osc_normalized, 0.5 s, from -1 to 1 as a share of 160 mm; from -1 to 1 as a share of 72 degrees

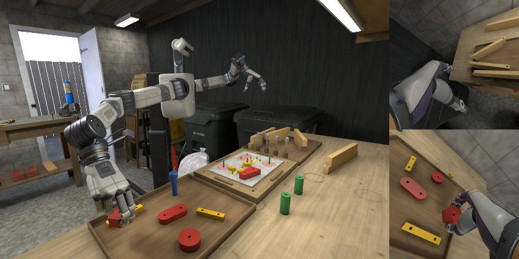R 80 -893 74, 0 0 -100, 80 -60 0, 45, tips 15 15 124, 24 75 125, 6 75 125, -10 42 56, -22 42 51. L 528 46 314, 0 0 -100, -100 0 0, 96, tips 15 12 123, 21 -106 124, 4 -106 125, -13 -107 122, -28 -104 102. Base. Camera 328 -1266 384, -15 96 -24, 99 14 -4

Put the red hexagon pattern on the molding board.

[0.328, 0.480, 0.250, 0.002, 0.003, 0.171, 0.37, 0.000, 0.000, 0.000, 0.000, 0.000, 0.000, 0.000, 0.000, 0.000, 0.002, 0.011, -0.004, 0.000, 0.000, 0.000, 0.000, 0.000, 0.000, 0.000, 0.000, 0.000, -1.00, 0.000, 0.000, 0.000, 0.000, 0.000, 0.000, 0.000, 0.000, 0.000, 0.000, 0.000, 0.000, 0.000, 0.000, 0.000, 0.000, 0.000, 0.000]
